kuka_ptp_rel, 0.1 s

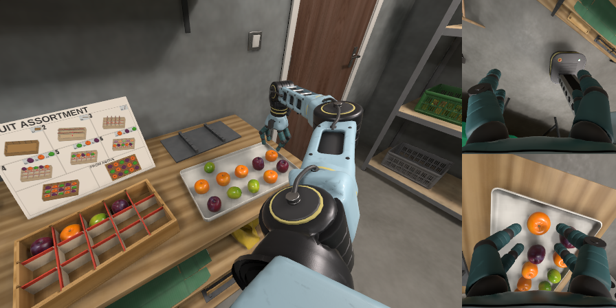R joints 64 98 -76 51 -80 83 -33, 246 -754 93, 0 0 -100, -97 26 0, 52, tips 19 -34 131, 19 34 131, -19 34 131, -19 -34 131. L joints 28 119 -6 119 -55 97 -68, 321 383 297, 0 0 -100, 0 -100 0, 112, tips 19 66 131, 19 -66 131, -19 -66 131, -19 66 131. Torso joints 643. Base. Head -62 38. Camera 91 -78 557, 37 -70 -61, -89 -46 0

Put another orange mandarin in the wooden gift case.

R: PTP_REL {A1 -0.87, A2 -0.98, A3 -1.65, A4 -1.13, A5 1.70, A6 -1.87, A7 -0.63}
R: GRIP(51.7)
